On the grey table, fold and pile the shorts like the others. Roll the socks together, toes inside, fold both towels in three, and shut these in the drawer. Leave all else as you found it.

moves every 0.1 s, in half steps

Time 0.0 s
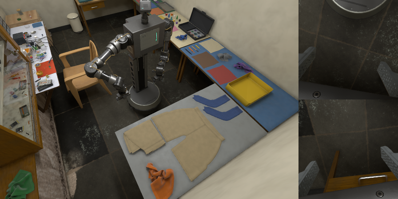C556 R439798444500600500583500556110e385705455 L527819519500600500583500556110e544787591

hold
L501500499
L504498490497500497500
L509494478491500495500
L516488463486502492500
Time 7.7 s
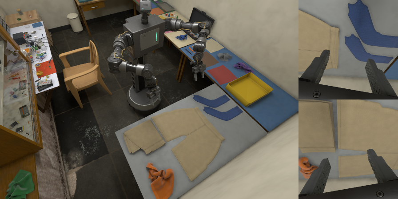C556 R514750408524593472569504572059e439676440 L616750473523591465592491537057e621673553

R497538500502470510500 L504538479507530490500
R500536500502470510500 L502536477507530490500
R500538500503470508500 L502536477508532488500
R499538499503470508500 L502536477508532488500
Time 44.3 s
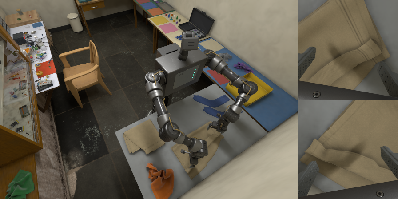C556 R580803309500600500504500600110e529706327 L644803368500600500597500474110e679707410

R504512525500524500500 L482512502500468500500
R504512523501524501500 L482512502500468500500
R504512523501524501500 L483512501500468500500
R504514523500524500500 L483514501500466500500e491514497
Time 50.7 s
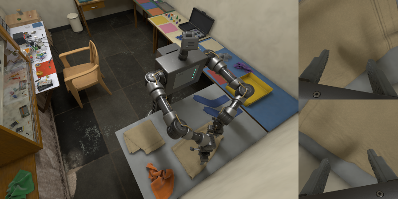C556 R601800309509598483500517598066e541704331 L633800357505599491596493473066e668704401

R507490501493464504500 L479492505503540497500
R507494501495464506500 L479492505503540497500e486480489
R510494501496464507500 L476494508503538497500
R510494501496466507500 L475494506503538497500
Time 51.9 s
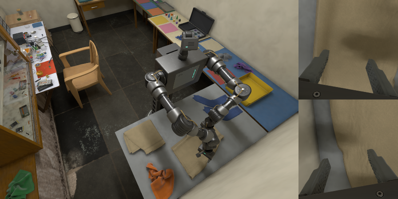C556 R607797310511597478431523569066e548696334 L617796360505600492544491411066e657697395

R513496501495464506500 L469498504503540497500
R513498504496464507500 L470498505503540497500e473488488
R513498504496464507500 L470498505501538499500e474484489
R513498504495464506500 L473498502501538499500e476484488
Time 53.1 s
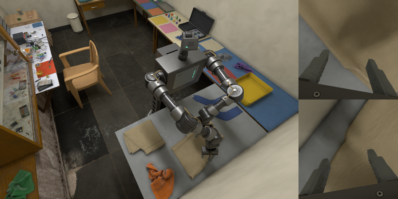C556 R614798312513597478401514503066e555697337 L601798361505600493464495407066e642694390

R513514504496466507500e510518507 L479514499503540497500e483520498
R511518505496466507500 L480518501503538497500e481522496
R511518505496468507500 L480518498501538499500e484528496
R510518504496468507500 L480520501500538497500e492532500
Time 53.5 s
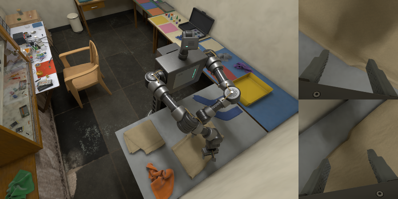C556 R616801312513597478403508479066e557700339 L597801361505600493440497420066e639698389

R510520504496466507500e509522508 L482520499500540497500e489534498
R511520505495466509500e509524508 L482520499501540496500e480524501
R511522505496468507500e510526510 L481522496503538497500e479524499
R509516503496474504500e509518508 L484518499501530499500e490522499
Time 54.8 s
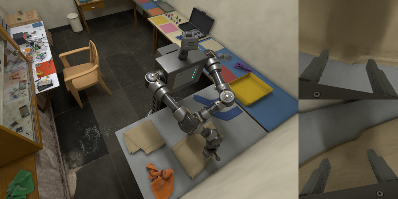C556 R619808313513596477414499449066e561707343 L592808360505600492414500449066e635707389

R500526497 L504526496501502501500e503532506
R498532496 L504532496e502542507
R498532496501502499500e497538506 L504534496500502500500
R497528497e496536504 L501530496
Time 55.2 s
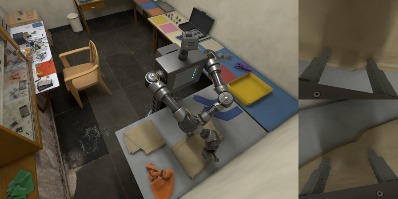C556 R619814313513597478414500449066e561712344 L593814359504600493414500450066e635714390

R496524496 L500524497500502500500
R497514497 L500514497
R500506500 L501506499
hold
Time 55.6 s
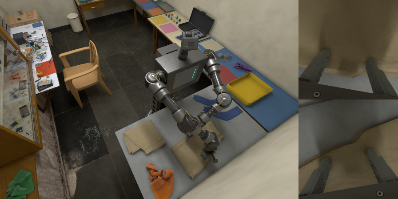C556 R619817312513597478413500450066e561716345 L593817358504600493413500450066e634716390

hold
hold
R500500500
R500502500 L500502500
R500506500 L500504500
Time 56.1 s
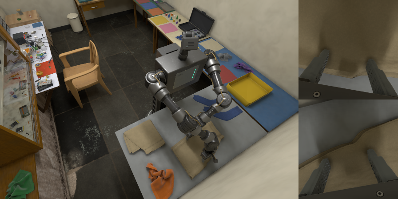C556 R619817312513597478413500450066e561716345 L593818358504600493413500450066e634716390

R500508500 L500506500
R500508500 L500506500
R500506500 L500506500
R500506500 L501506501
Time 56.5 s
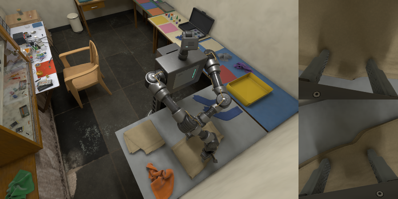C556 R619819312513597478413500450066e561717346 L593819358504600493413500450066e633717391

R500506500 L501506501
R499508501 L500506500
L500506500
L500506500
R500506500
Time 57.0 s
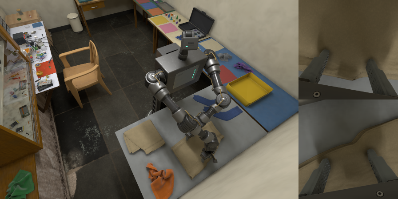C556 R619819312513596477413500450066e561718346 L593820359504600493413500450066e633718391

hold
hold
R500506500501500501490 L500504500500500500490
R500508500501500501490 L500506500500500500490
R499508501500500500490 L500506500500500500490
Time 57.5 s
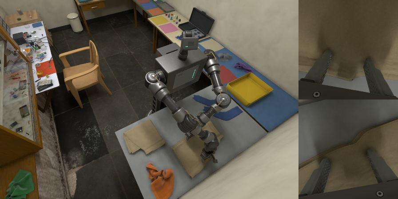C556 R619819312513597478413500450060e562718347 L593820359504600493413500450057e633718391

R499508501500500500490 L501504499500500500490
R499508501500500500490 L501506499500500500490
R500508500501500501490 L500506500500500500490
R500508500501500501490 L501506501501500501490
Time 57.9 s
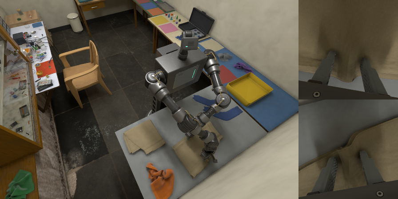C556 R619819312513597477413500450040e562718346 L593820358505600492413500450045e633718391

R500508500500500500490 L501506501501500501490
R500508500500500500490 L501506499500500500490
R497508500500500500490 L500506500500500500490
R497508500500500500490 L500506500500500500490
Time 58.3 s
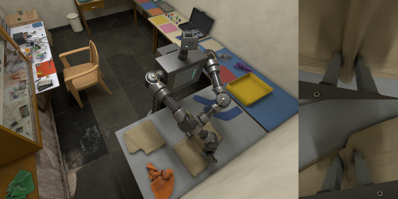C556 R619819312513597477413500450021e562718346 L593820359504600493413500450026e633718391

R499508501501500501490 L501506499500500500490
R500508500501500501491 L501506499500500500491
R500508500501500501494 L503506500500500500492
R500508500500500500495 L501506501500500500495
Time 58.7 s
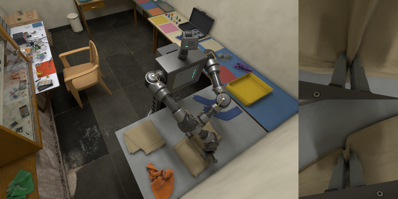C556 R619819312513597478413500450007e562718347 L593820359504600492413500450009e633718391

L500506500500500500495
hold
hold
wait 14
R500498500 L500496500
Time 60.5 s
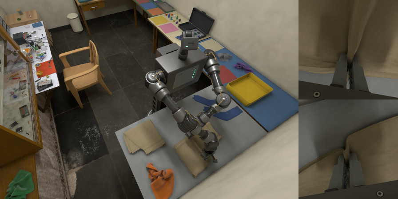C556 R619819312513597477413500450007e562718347 L593820359504600492413500450006e634718391

R501486501 L501482501
R503468503 L504464501
R504450504 L503450503
R504442504 L502444504
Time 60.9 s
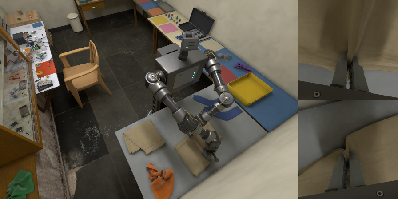C556 R619812313513597477413500450006e561713344 L594812359504600492413500450006e636714390

R503442503 L504444504
R503444503 L503444503
R503446500 L501444501
R501444501 L501444501
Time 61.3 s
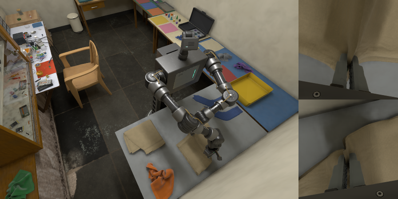C556 R620801313513597477413500450006e559705341 L594801359504600492413500450006e639706390

R500444503 L502444504
R499444504 L500446506
R502444504 L499444504
R502444504 L499444504e501444499
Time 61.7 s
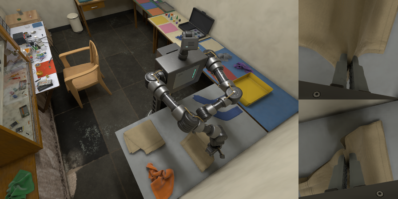C556 R620790314513597477413500450006e557696339 L594790360504600492413500450006e641698389

R499444504 L499444504e499432499
R499442504 L500444506e499436501
R499444504 L497444506e494440503
R497446506 L499444507503500500500e497438506
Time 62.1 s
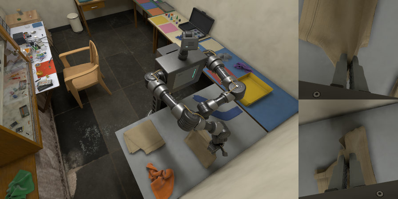C556 R620779315513597477413500450006e555689338 L594778361504600492413500450006e641686390

R499442504 L497442506e496438507
R497444506 L497444506e499452507
R496446507 L496446507e503458508
R497454506 L497454506e500460508
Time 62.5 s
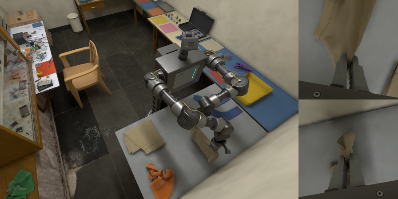C556 R619767316513597477413500450006e553681338 L594767362504600493413500450006e641675391

R499468504 L499468504e496466507
R499482501 L499482501
hold
hold
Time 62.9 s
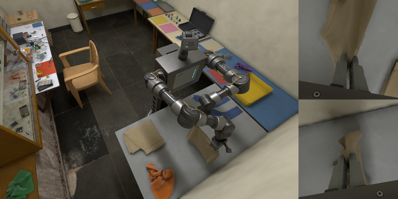C556 R619764316513597478413500450006e553678338 L593764362504600493413500450006e640670392

hold
hold
hold
R500496500 L499496501
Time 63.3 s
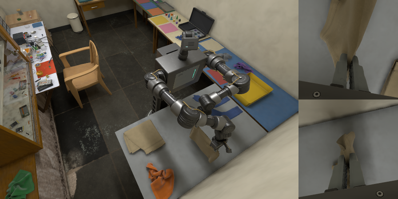C556 R619764316513597478413500450006e553678338 L593764362504600493413500450006e640671392

R500488500e501484501 L499488501e500488500
R500472500e501468501 L500472500e500472500
R501456501e501454501 L500456500e500458500
R500446503e500448500 L500446503e501448501
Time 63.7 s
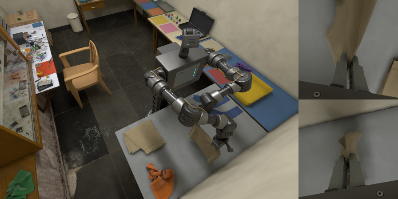C556 R619758316513597478413500450006e553672338 L593758362504600493413500450006e640666392

R499440501e499444501 L500440503e500444503
R499448501e497452500 L499448501e501452501
R500454500e500456500 L499454501e500456500
R500456500e500456500 L500456500e500454500
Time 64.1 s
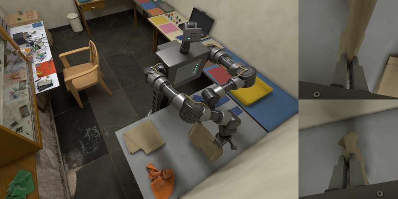C556 R619747316513597478413500450006e553662338 L593747362504600493413500450006e640656392

R500456500e500456500 L500456500e500454500
R499456501e500458500 L499456501e500456500
R499458501e500458500 L499456501e500458500
R500464500e500462500 L499462501e500462500
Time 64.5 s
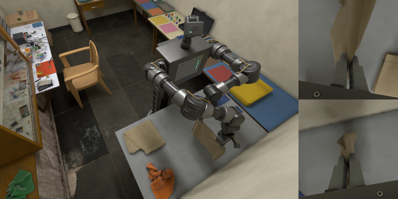C556 R619739316513597478413500450006e553653338 L593739362504600493413500450006e640647392

R500476500e501470499 L500474500e500470497
hold
hold
hold
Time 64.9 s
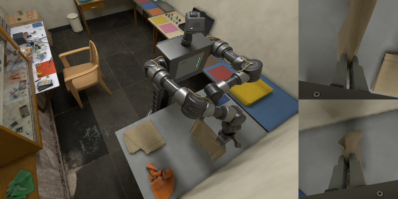C556 R619737316513597478413500450006e553650338 L593737362504600493413500450006e640643392

hold
hold
L500498503
hold
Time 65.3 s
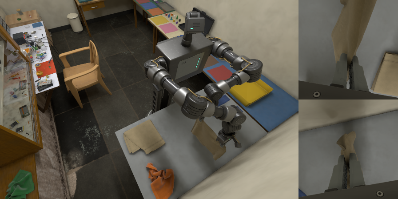C556 R619737316513597478413500450006e553650338 L593737362504600493413500450006e640643392

hold
hold
hold
hold
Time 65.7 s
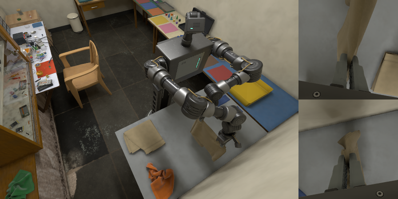C556 R619737316513597478413500450006e553650338 L593737362504600493413500450006e640643392

hold
hold
hold
B498500500
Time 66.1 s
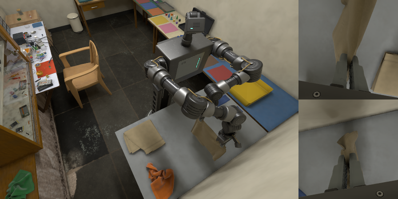C556 R619737316513597478413500450006e553650338 L593737362504600493413500450006e640643392

B488500500
B472500500
B460500500
B457500500
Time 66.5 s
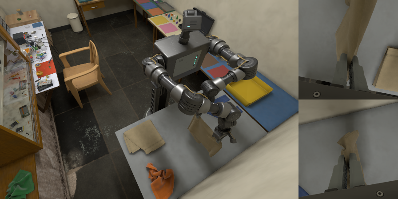C556 R614738326512597478413500450006e548649347 L588738372504600494413500450006e635643401

B463500500
B478500500
L505504491500500500500 B493500498
B501500490
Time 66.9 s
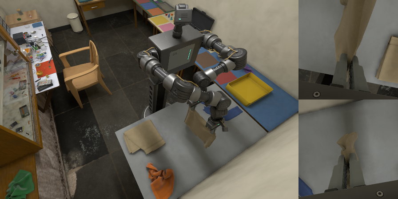C556 R607735336513596477413500450006e542649357 L582736383505600492413500451006e630643410

B502500478
L498500496 B501500466
R488486513 B500500455
R482484519 L482490519 B499500446
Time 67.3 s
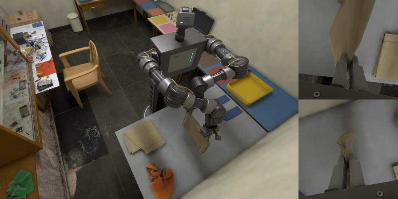C556 R592737326510597477408500461006e531649357 L572737375503600493408500461006e623643402

B499500438
B499500433
B500500427
R505508489 L505504489 B501500424
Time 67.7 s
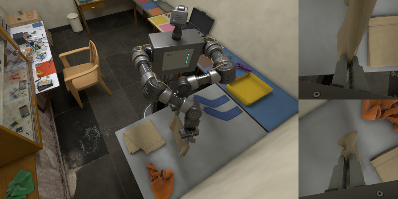C556 R557737321505597475402500481006e505649362 L548737373502600492402500481006e604643388

L500500497500502500500 B501500423
B500500422
R496492510499502499500 B500500424
R499494507 B500500429
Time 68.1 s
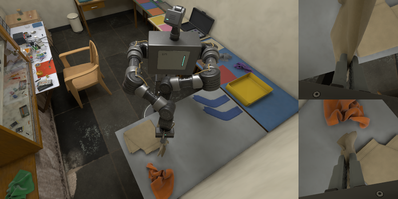C556 R523737321500597474400500502006e478649374 L524737374500600491400500502006e580643376

B500500435
B500500442
R506500497 B500500449
B500500459
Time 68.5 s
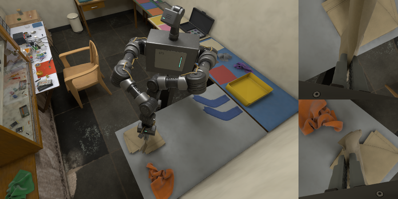C556 R492737328495597475402500521006e459650388 L504737379498600492402500522006e560643371

L500498503500500500500 B500500470
L503498503 B500500481
R506500497 L506498500 B500500492
R507500496
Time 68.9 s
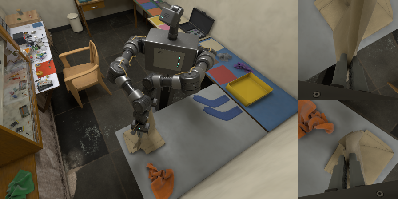C556 R484737331494597475404500526006e453650393 L499737382498600492403500526006e553643370

hold
hold
L499498501
hold
